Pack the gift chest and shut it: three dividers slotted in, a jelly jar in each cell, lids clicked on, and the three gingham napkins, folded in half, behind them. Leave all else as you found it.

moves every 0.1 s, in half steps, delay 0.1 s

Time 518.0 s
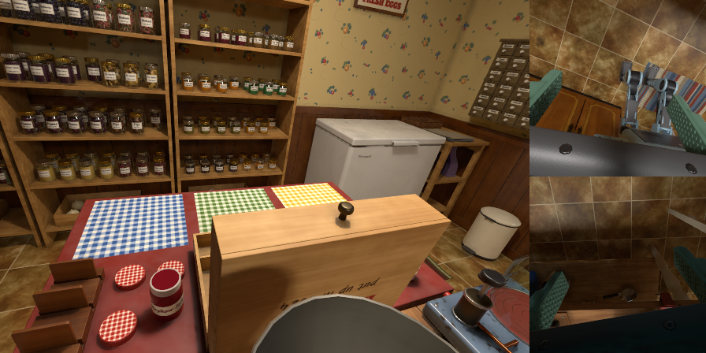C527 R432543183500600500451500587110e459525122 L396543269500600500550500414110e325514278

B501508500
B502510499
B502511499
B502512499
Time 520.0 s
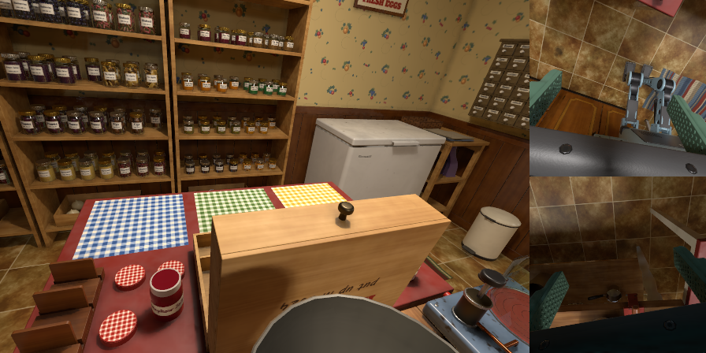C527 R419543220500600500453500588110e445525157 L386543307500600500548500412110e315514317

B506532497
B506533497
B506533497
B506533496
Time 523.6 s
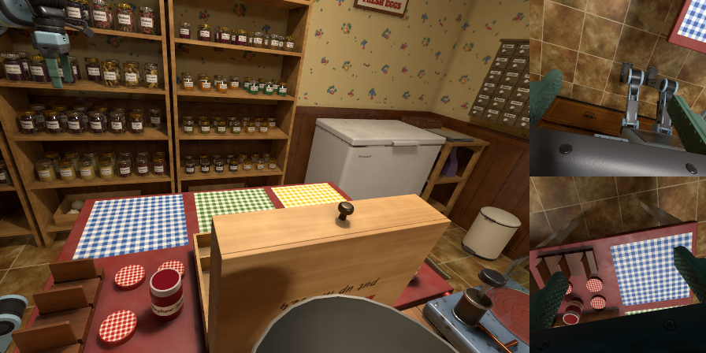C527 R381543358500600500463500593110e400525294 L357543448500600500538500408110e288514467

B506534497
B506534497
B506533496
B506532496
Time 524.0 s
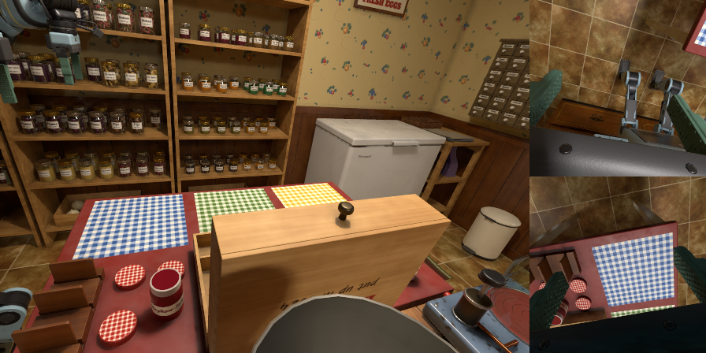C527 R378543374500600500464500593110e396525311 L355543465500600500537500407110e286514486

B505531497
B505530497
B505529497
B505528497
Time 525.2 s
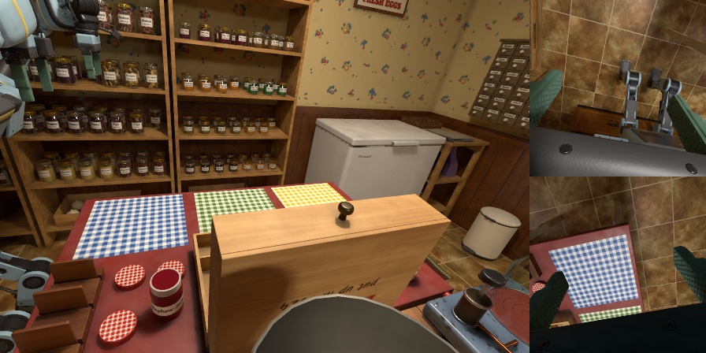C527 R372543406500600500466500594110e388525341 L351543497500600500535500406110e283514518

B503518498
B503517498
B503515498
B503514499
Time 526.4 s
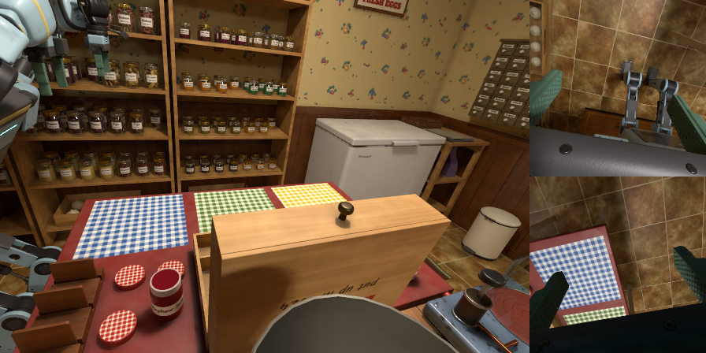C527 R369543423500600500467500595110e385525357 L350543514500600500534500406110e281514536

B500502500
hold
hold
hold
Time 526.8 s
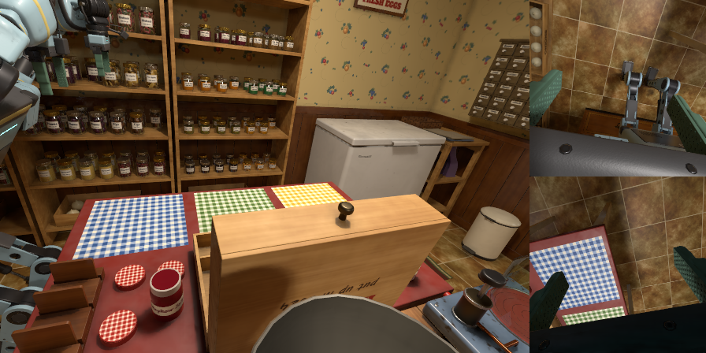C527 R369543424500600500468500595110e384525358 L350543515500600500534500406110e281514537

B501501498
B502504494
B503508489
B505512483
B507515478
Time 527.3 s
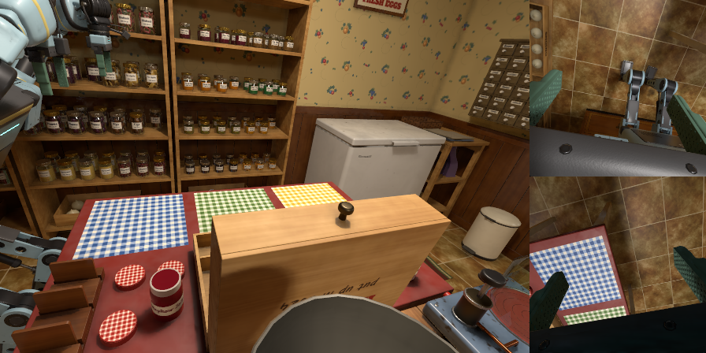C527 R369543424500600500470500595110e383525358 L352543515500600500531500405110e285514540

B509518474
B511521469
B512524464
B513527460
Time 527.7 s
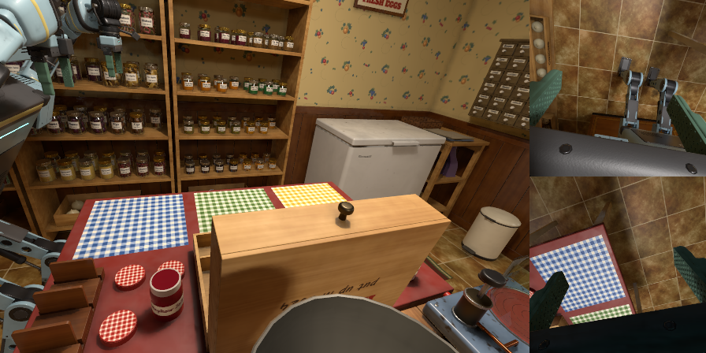C527 R371543425500600500477500597110e380525358 L361543517500600500524500403110e295514546

B514529457
B516531454
B517533451
B518535449
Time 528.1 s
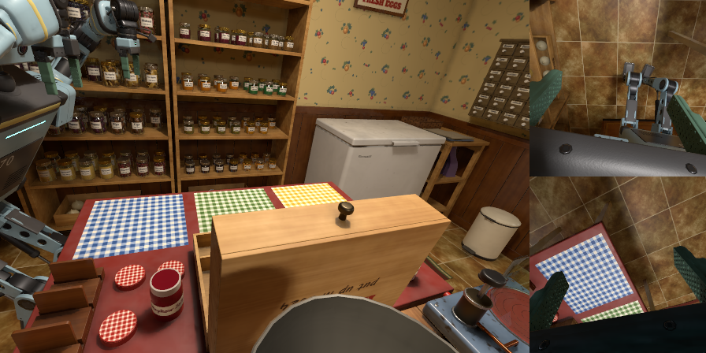C527 R374543427500600500490500599110e374525359 L376543520500600500511500401110e314514557

B518536447
B518536446
B519537445
B519537445
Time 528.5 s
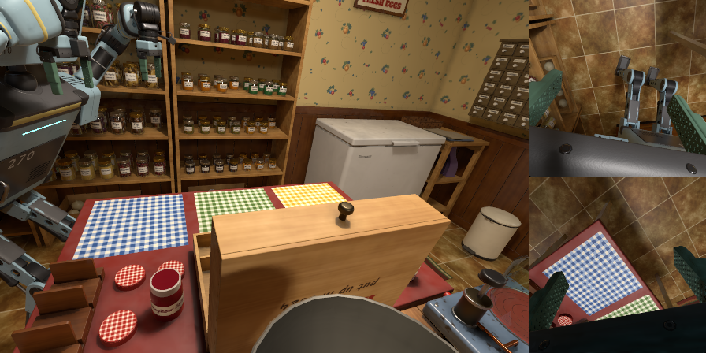C527 R378543429500600500508500600110e366525363 L397543520500600500493500400110e347514568

B519537445
B519536446
B519535447
B517534449
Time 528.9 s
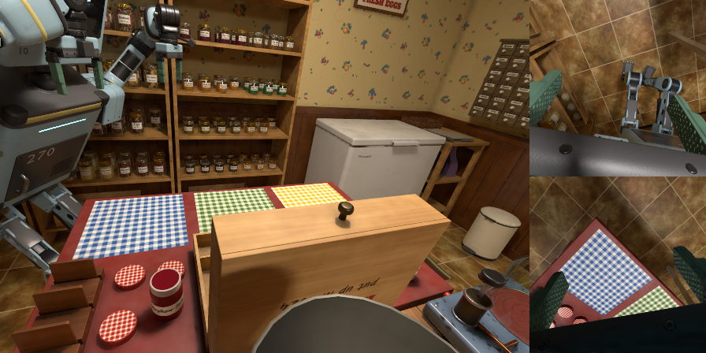C527 R382543429500600500523500597110e361525365 L415543517500600500478500402110e369514572

B516533452
B515531455
B514528458
B513526461
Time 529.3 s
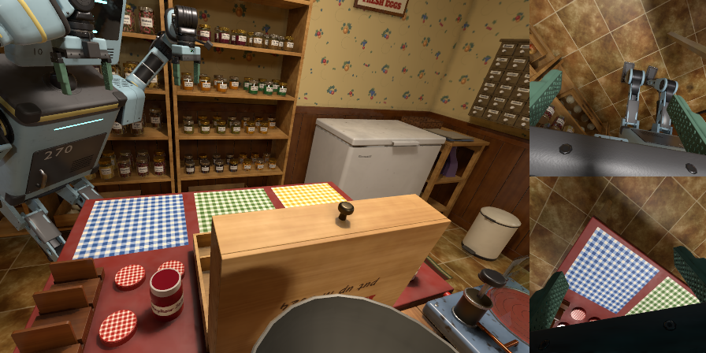C527 R386543430500600500538500593110e355525370 L432543511500600500464500407110e394514572

B512523465
B510520470
B508517475
B506514480
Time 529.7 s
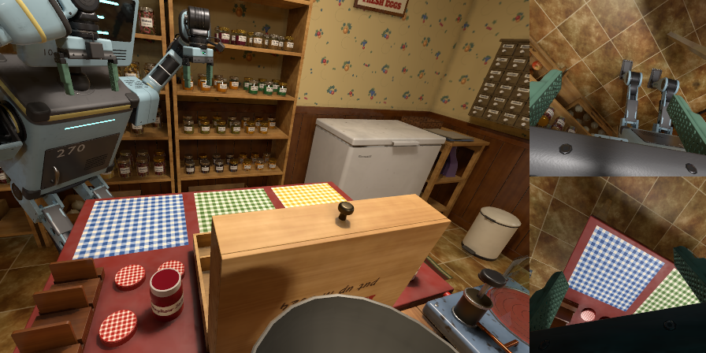C527 R390543429500600500548500588110e351525374 L444543504500600500453500412110e416514569

B505511485
B503507490
B502503495
B501502498
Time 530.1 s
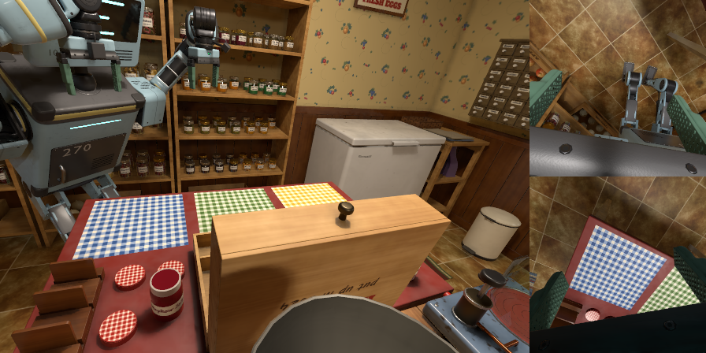C527 R391543429500600500552500586110e350525375 L448543502500600500449500414110e421514569

B502504496
B504507492
B506511488
B508515485
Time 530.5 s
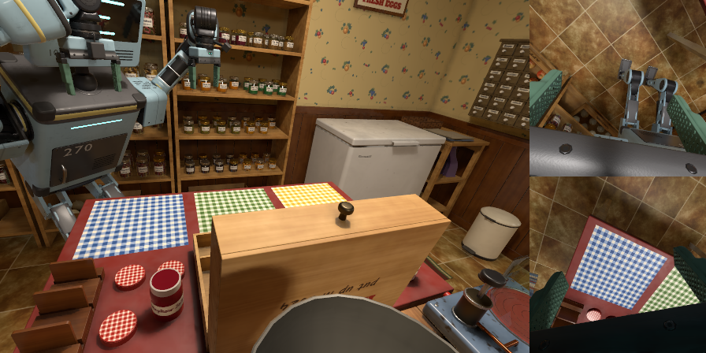C527 R391543429500600500553500585110e350525375 L450543501500600500448500415110e424514568

B510519482
B511522479
B512524475
B514527473
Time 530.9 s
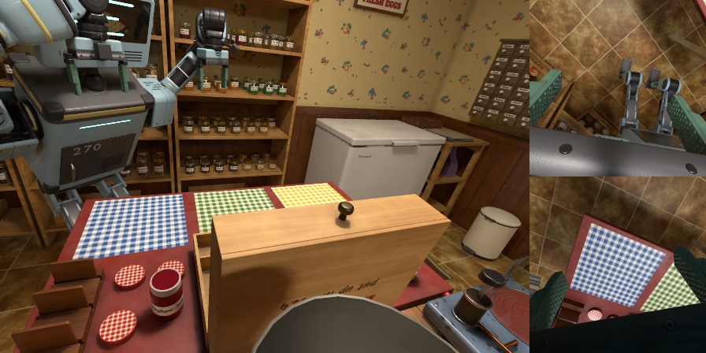C527 R395543430500600500558500582110e352525379 L458543499500600500443500418110e436514567

B516529470
B517531468
B518533466
B519535465
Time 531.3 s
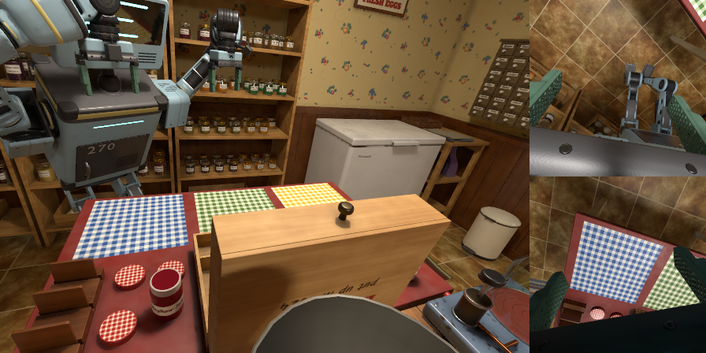C527 R403543431500600500566500575110e355525385 L472543493500600500435500424110e460514562

B520536464
B520536463
B521537461
B520537462
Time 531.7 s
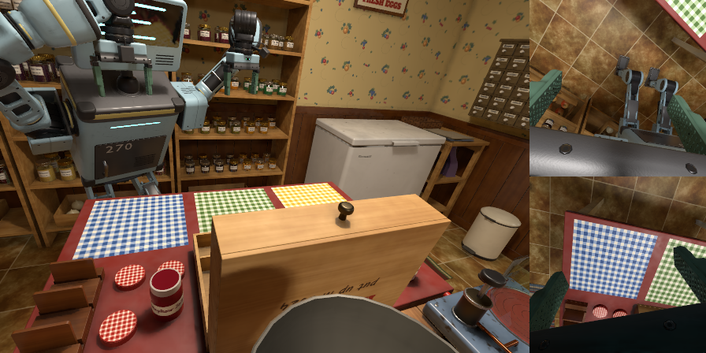C527 R410543431500600500573500568110e357525390 L486543486500600500428500431110e478514557

B520537462
B520536463
B520536464
B519535464
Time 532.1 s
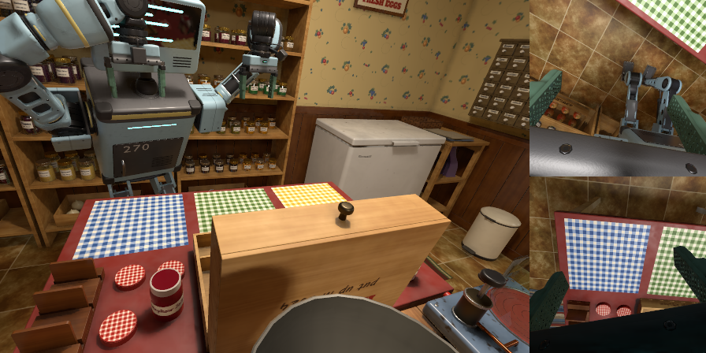C527 R419543430500600500580500559110e361525395 L500543476500600500420500440110e501514548

B518533466
B517531468
B516529470
B514527472
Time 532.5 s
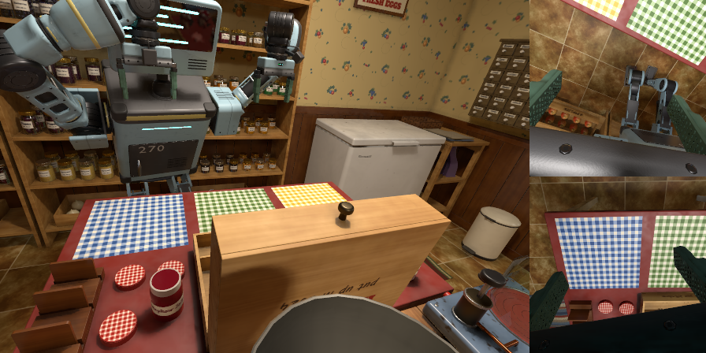C527 R428543428500600500587500550110e367525401 L514543464500600500414500449110e524514534

B513524475
B511522478
B509518482
B508515485
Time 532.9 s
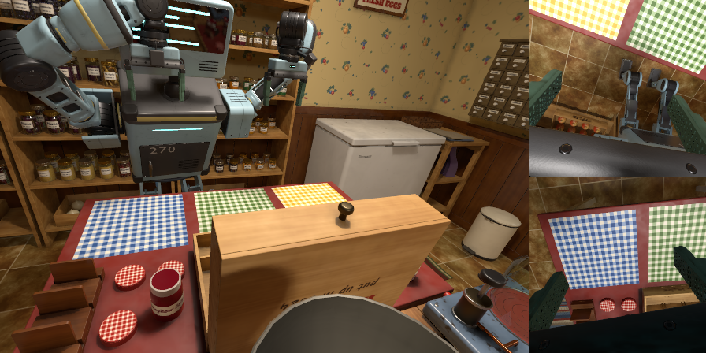C527 R432543427500600500590500544110e369525403 L521543457500600500411500455110e534514528

B506511489
B504508492
B502504496
B502503498
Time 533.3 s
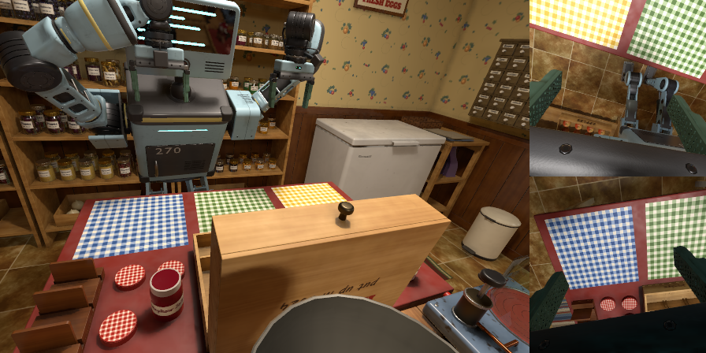C527 R435543426500600500592500540110e371525405 L525543452500600500409500459110e541514522

B506506498
B514512495
B522519493
B528525491
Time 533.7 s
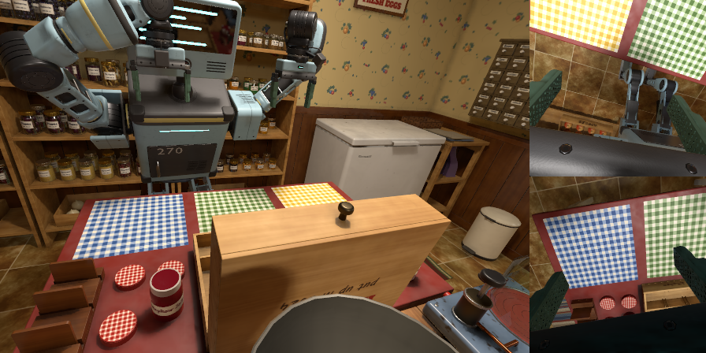C527 R437543425501600500592500539110e374525404 L527542451500600500409500460110e544514520

B532530489
B534532488
B535533488
B535532488
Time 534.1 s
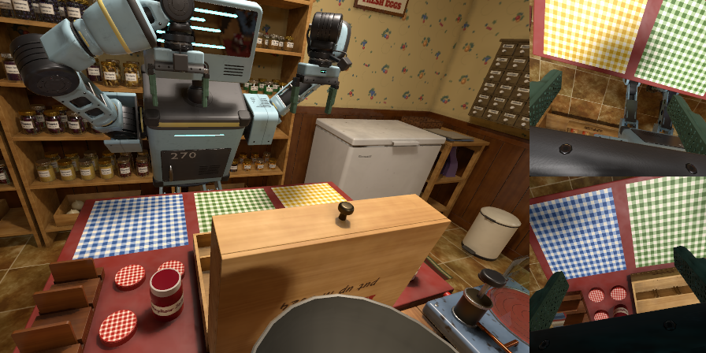C527 R452543416500600500593500536110e387525398 L542543439500600500407500463110e561514509

B533529489
B529525490
B523521492
B516515495
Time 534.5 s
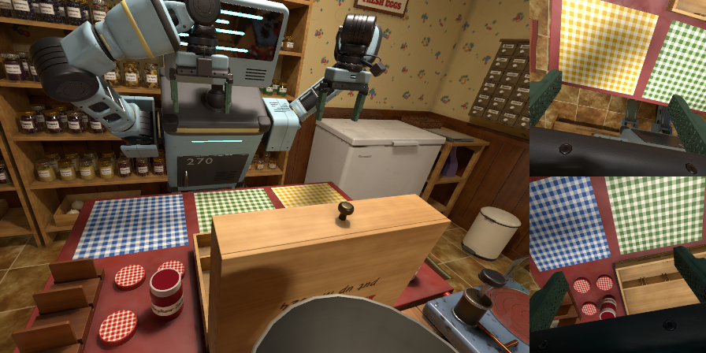C527 R468543406500600500594500533110e403525389 L559543425500600500406500466110e582514493

B509508497
hold
hold
hold
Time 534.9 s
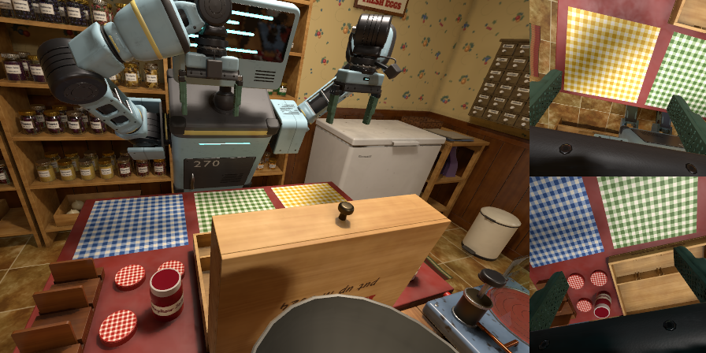C527 R471543403500600500595500532110e406525388 L563543422500600500406500467110e584514491

hold
hold
hold
hold
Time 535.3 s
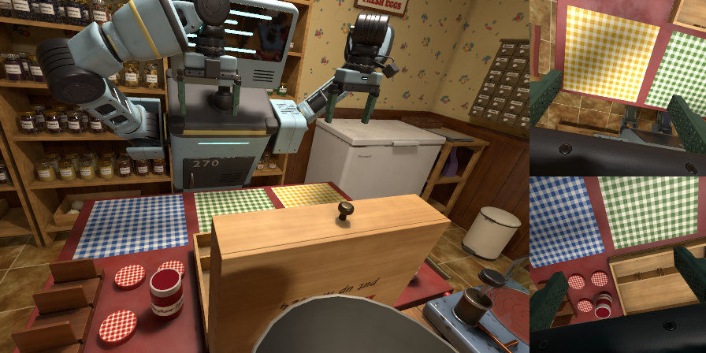C527 R471543404500600500595500532110e405525388 L562543423500600500406500467110e584514491

R494504492500506500460
R488508481500512500460
R478514468500518500460
R470520459500526500460
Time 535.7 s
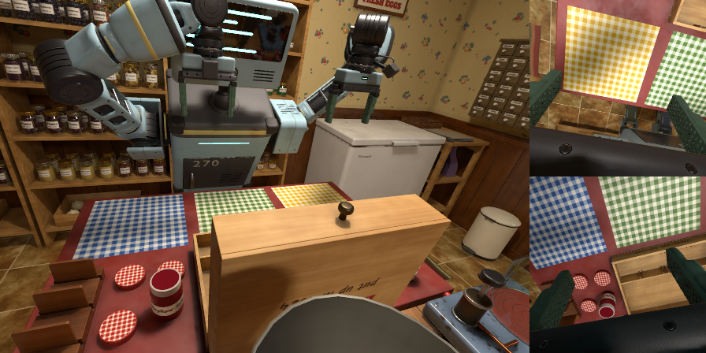C527 R470544402500600500596500528089e404526388 L562543423500600500406500467110e584514491

R466522452500530500465
R463524446500534500500
R460526444500536500500
R461526442500536500500e455518499
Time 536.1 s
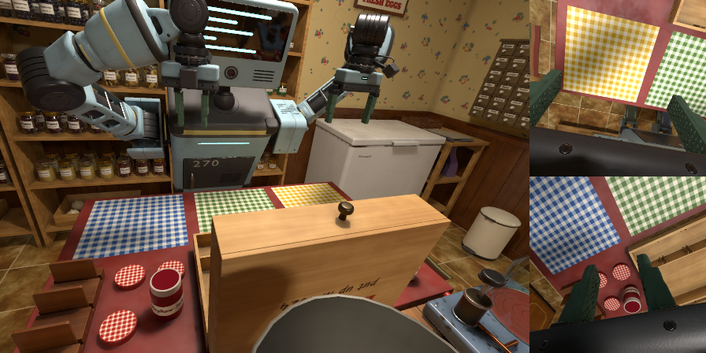C527 R462549391500600500600500506039e395530386 L562543423500600500406500467110e584514491

R460526444500534500500e456518500
R460524444500534500500e459520500
R461524445500536500500
R461526442500536500500
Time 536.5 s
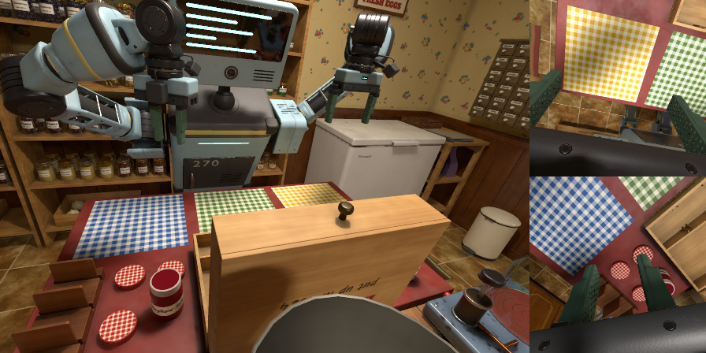C527 R453555379500600500598500479039e385535385 L562543423500600500406500467110e584514491

R461526442499536501500
R462526443499536501500
R461526445500534500500
R460526444500534500500
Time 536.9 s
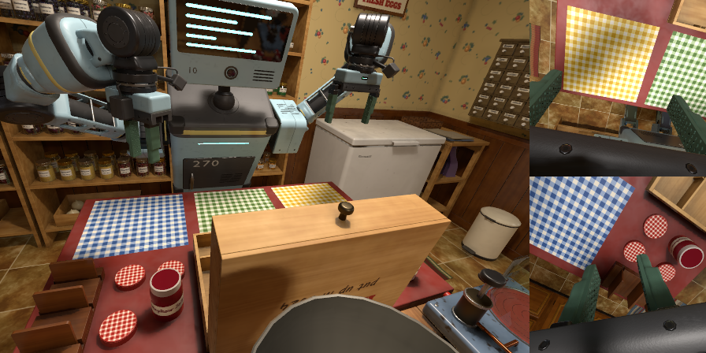C527 R444561366500600500588500452039e379540385 L562543422500600500406500467110e584514491

R460526444499536499500
R461530445499536499500e476514505
R460538452499534501500e475514507
R456546456499534501500
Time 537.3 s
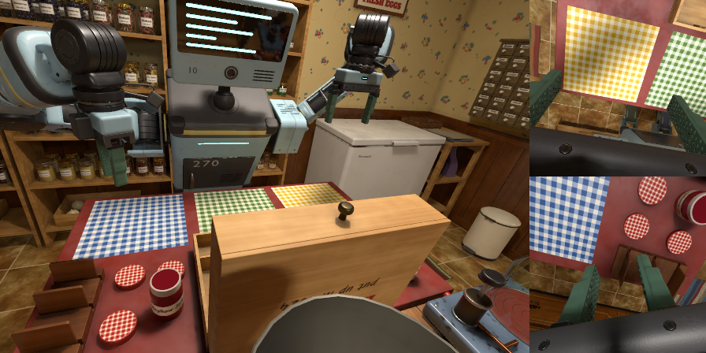C527 R434568353500600500570500428039e372545386 L562543422500600500406500467110e584514491

R456552459500536500500
R456556459500536500500
R459556462500534500500
R460556466500532500500
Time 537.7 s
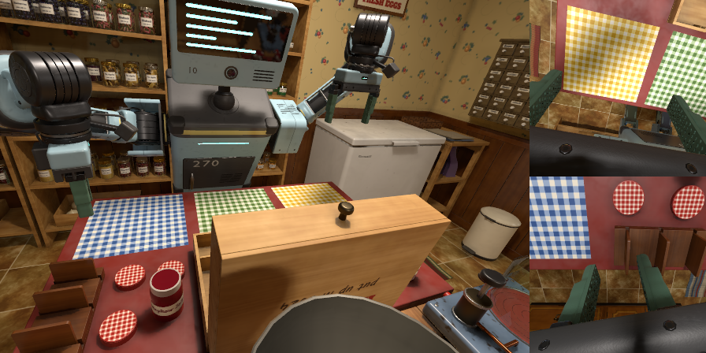C527 R424580344500600500548500412039e366551387 L562543422500600500406500467110e584514491

R469558474499524499500
R481558482499514499500
R491548492499506501500
R499534499
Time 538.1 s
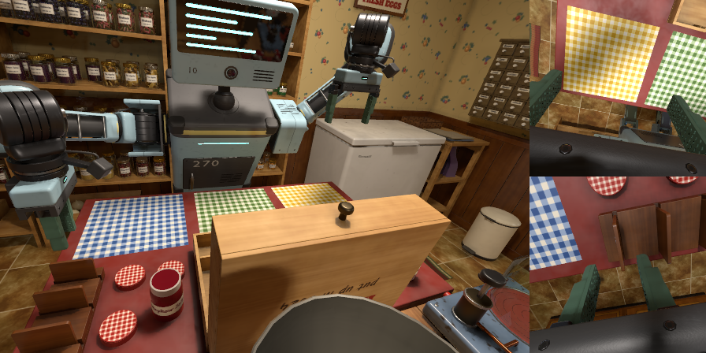C527 R419591339501600500534500406039e363556387 L562543422500600500406500467110e584514491

R501520501500500500500
hold
hold
hold
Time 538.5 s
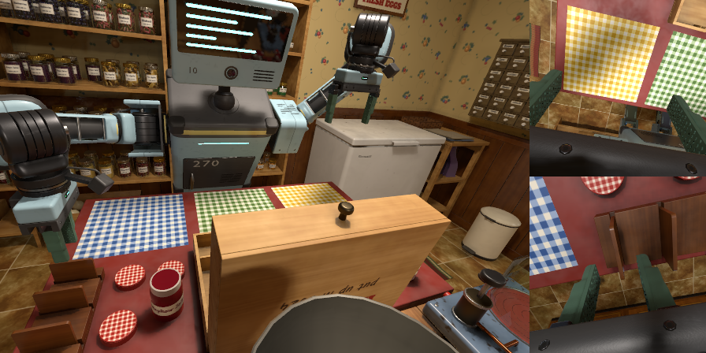C527 R418596339500600500533500406039e362558387 L562543423500600500406500467110e584514491

R500508500500500500485
R500518500e499498501
R501530499500502500500
R501538499
R501544499500502500500
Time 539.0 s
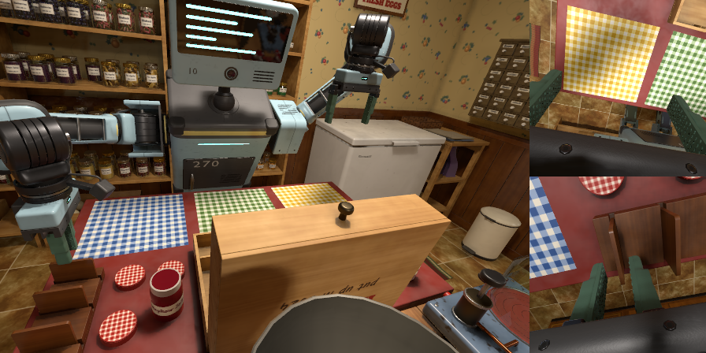C527 R419600339500600500532500405024e361558388 L562543422500600500406500467110e584514491

R501544499500504500500
R501534499
R501522501
R501510501
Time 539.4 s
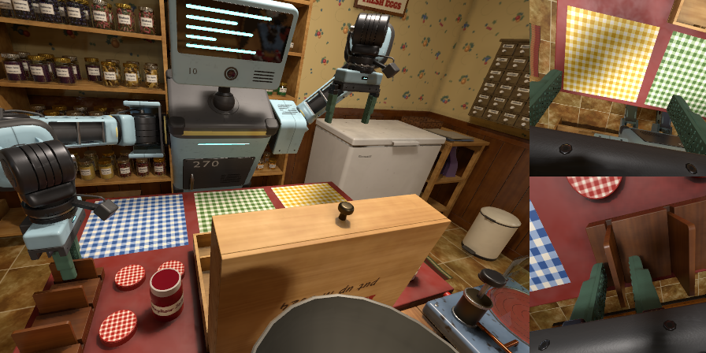C527 R419609338500600500531500405024e361562387 L562543422500600500406500467110e584514491

hold
hold
R499500499500500500475
hold
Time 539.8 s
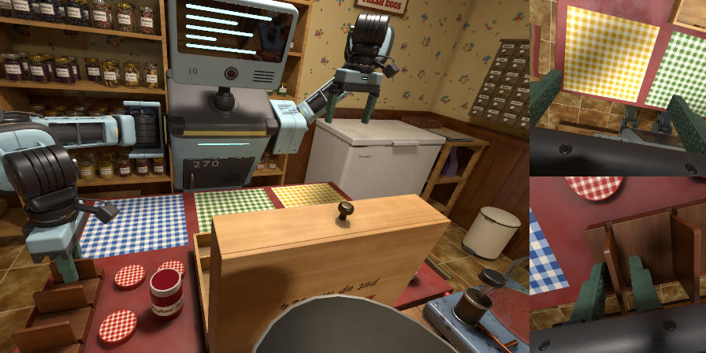C527 R419610339500600500531500405024e360562387 L562543423500600500406500467110e584514491

R500500500
hold
hold
hold
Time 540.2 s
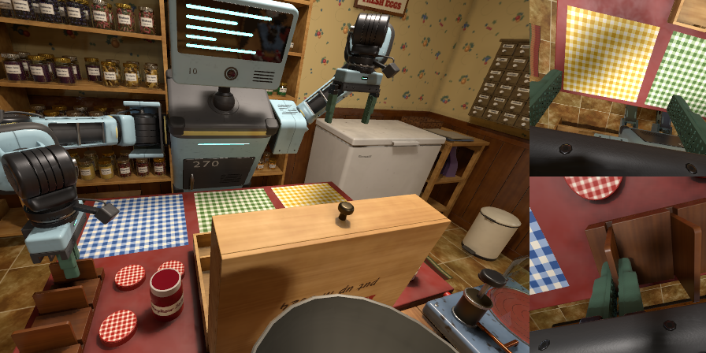C527 R419610339500600500531500405004e360562387 L562543422500600500406500467110e584514491

R500486500
R500468500
R501448501
R503434506500496500500
R511428518500486500500
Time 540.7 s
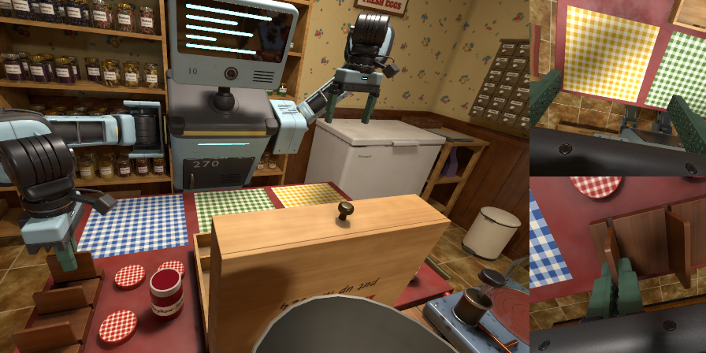C527 R419604339500600500531500405004e361560387 L562543422500600500406500467110e584514491

R520434529500476500500e511468500
R533448536501468501500
R542466537501464501500
R555484532500464500500
